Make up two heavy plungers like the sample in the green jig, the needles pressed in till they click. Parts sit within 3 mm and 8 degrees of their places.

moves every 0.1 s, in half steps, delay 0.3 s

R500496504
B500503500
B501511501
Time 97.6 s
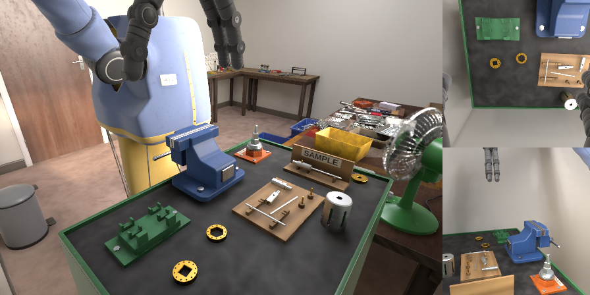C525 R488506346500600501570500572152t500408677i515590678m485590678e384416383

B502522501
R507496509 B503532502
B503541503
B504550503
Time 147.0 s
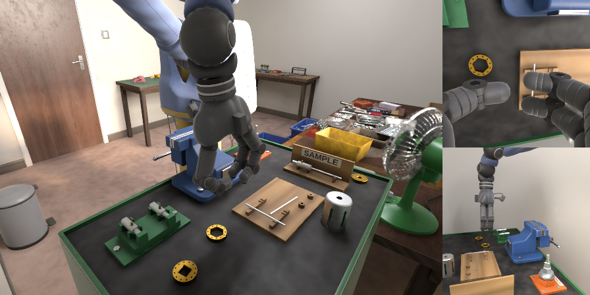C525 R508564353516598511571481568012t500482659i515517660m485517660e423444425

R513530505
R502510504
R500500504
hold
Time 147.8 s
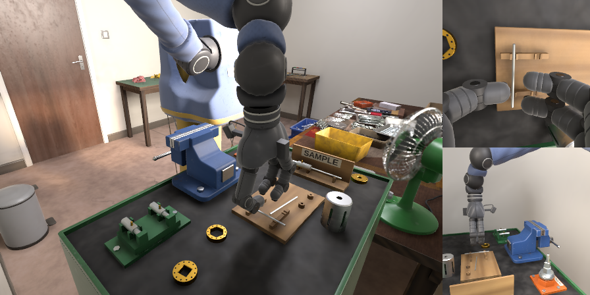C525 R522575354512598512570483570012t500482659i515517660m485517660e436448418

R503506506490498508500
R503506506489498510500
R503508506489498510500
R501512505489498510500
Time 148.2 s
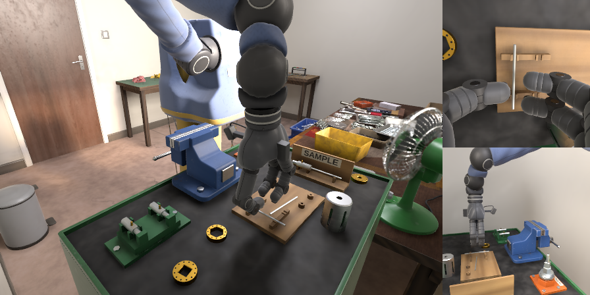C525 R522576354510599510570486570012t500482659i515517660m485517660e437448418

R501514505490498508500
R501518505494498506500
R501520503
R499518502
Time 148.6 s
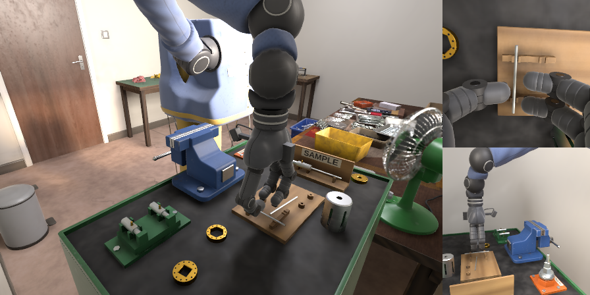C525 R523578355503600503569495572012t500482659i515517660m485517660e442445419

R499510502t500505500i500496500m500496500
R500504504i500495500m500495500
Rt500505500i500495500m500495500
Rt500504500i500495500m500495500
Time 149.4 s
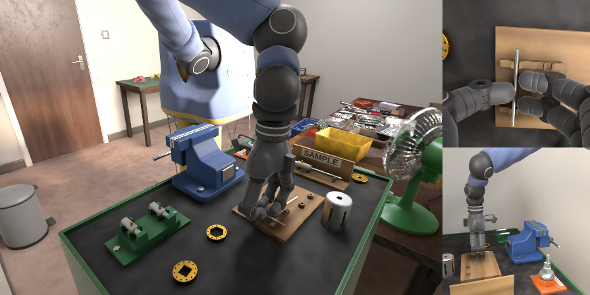C525 R523584355500600500569500573001t500488659i515511660m485511660e445446417

R501484503
R500474504t500502499i500498499m500498499
R498470503i500498500
R498478503
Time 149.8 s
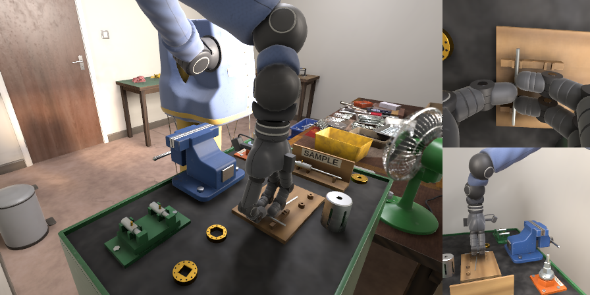C525 R523584355500600500569500573000t500489658i515509659m485509660e445446417

R501490503
hold
hold
R498486503
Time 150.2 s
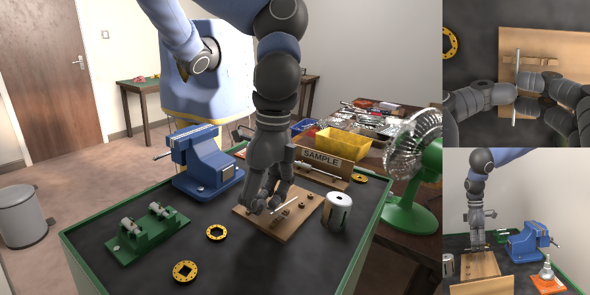C525 R522579355500600500569500573000t500489658i515508660m485508659e444444419

R495470504
R484448504
R466432503
R435434504
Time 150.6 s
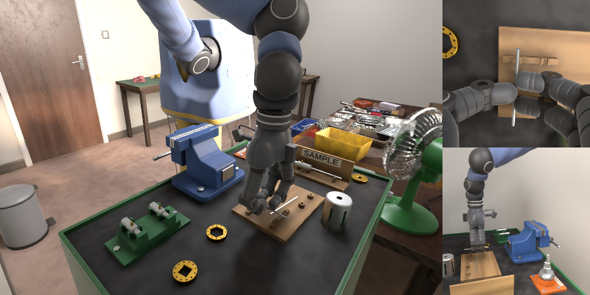C525 R522579355500600500569500573000t500489658i515508660m485508659e444443419

R407448503
R390470502
R384486504501498503500
R384496504
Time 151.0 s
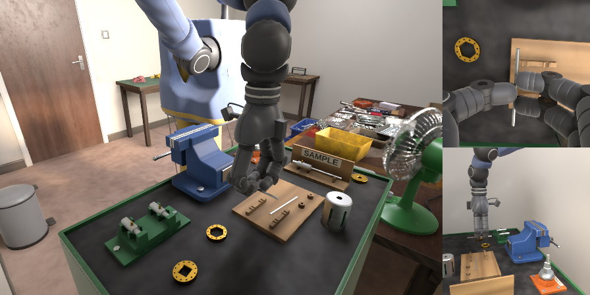C525 R515567355500600500569500573000t500489658i515508660m485508659e436438425

R387496503501498503500
R384496504
R384496504
R383500505501498503500e447504531
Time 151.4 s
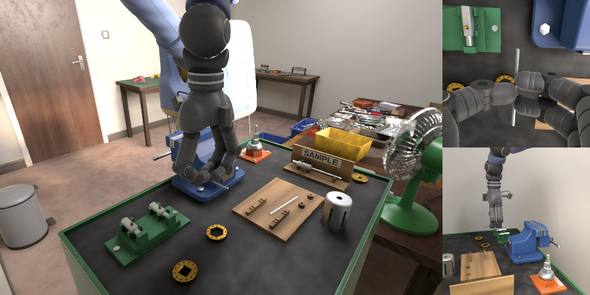C525 R491563355500600500568500573000t500489658i515508660m485508659e417439432

R386504505
R390520502
R398540503500500504500
R426558503
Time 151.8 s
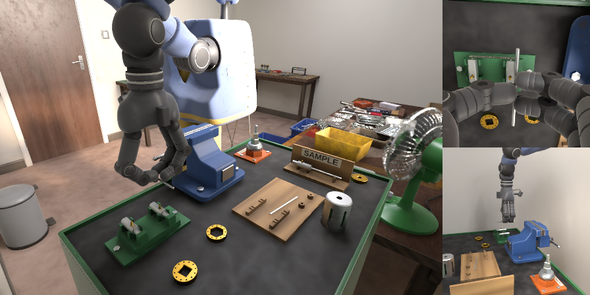C525 R466564355501600501567499574000t500489658i515508660m485508659e401441440

R457564502
R480552502
R494530503
R500512504
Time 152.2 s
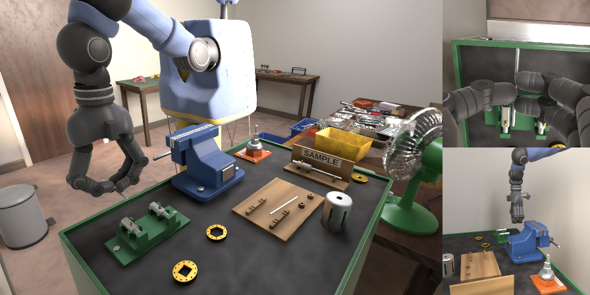C525 R445572356499600501567500575000t500489658i515508660m485508659e391445444

hold
hold
hold
hold
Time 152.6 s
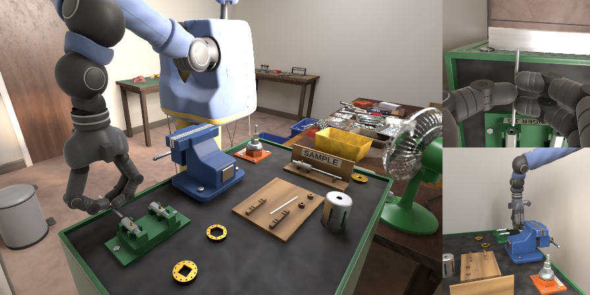C525 R442581356499600501567500575000t500489658i515508660m485508659e390449442

R502498501
R503498499498498499500
R505498496
R506498494
R508498495499500497500
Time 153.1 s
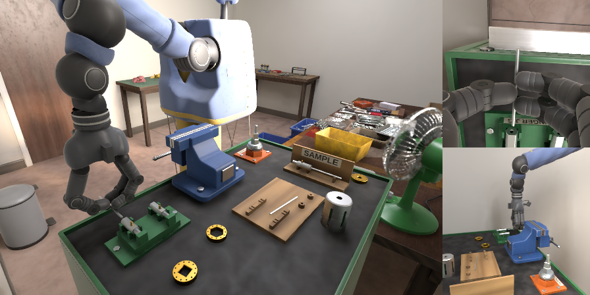C525 R442581355499600501567500575000t500489658i515508660m485508659e390449442

R506496497
R506496497
R508496498
R509496496
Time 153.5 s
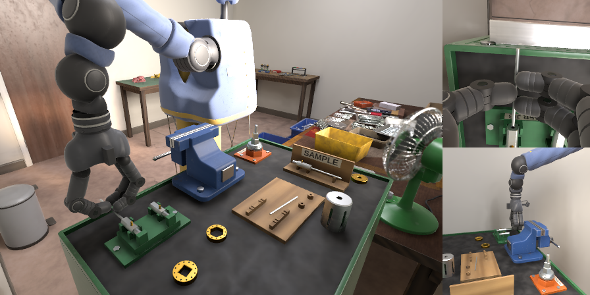C525 R444581354500600500566500575000t500489658i515508660m485508659e390450441

R511496493
R511496493
R509496496
Ri500498498m500499500
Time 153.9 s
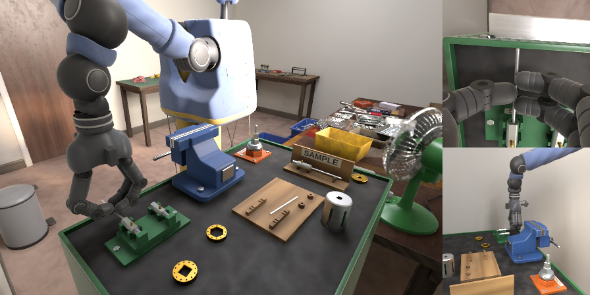C525 R445581352500600500566500575000t500489658i515508660m485508659e391451440

R501496503
hold
hold
Ri500498499
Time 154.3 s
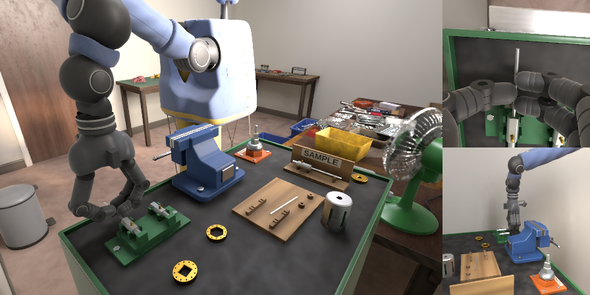C525 R447581351500600500566500575000t500489658i515508659m485508660e392451439

Rt500501500i500499500
Rt500499500i500501500m500501500
Rt500497500i500502500m500503500
Rt500496500i500504500m500504500
Rt500494500i500507500m500507500
Rt500495500i500506500m500506500
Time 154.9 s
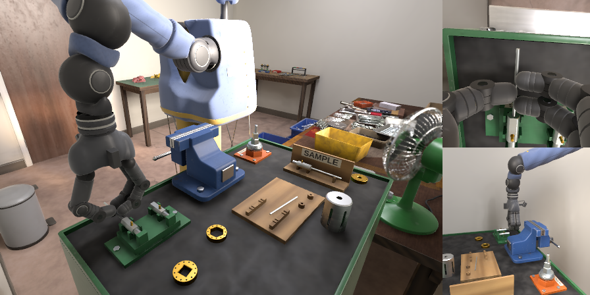C525 R447581351500600500566500575000t500489658i515508660m485508660e392451439

hold
hold
Ri500501500
R498496503
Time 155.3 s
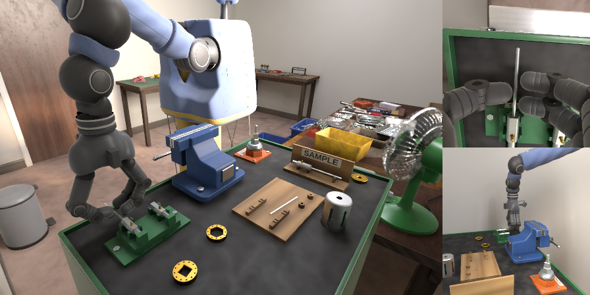C525 R447581351500600500566500575009t500483658i515515659m485515660e392451439

R492496509
R485498517
R471496529
R460494537e478490526
R453496544
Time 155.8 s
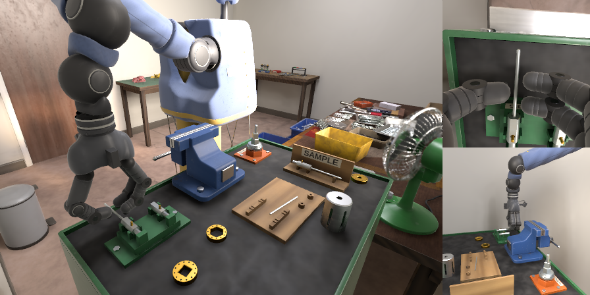C525 R446581351500600500566500575012t500482658i515516660m485517660e392451439

R451498543
R452504530
R454508510
R467510497501500503500
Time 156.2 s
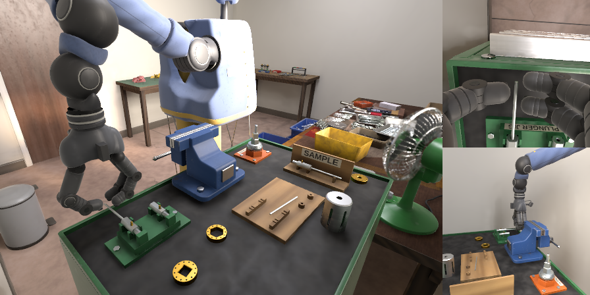C525 R438581358500600500566500575012t500482658i515516660m485517660e386448446

R482508492
R491502495
hold
hold
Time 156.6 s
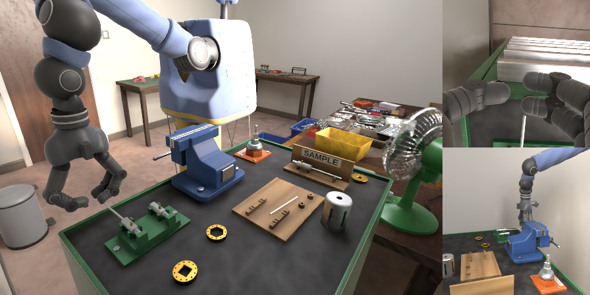C525 R429583361500600500566500575012t500482658i515516660m485517660e383447450

hold
R503498502
R505498499
R508496498498502499500
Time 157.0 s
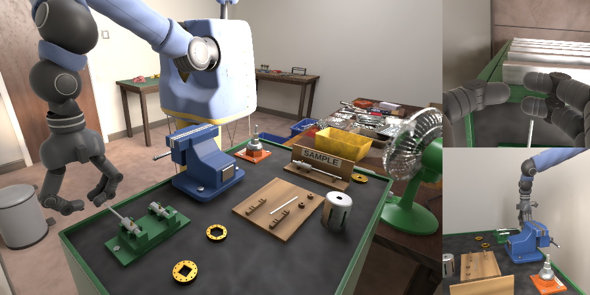C525 R428584360499600500566500575012t500482658i515516660m485517660e383448450

R509496496
R508496498
R506496497
R506496497
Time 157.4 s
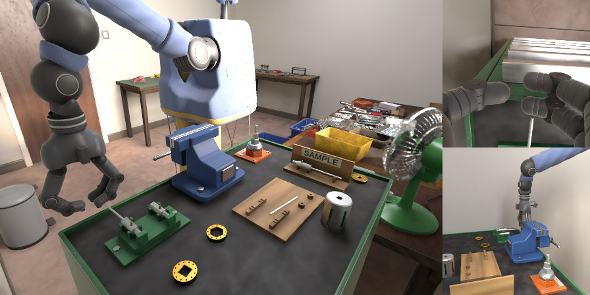C525 R429584359499600500566501575012t500482658i515516660m485517660e383448449

R506496497
R506494497
R508496498i500501501m500501501
hold
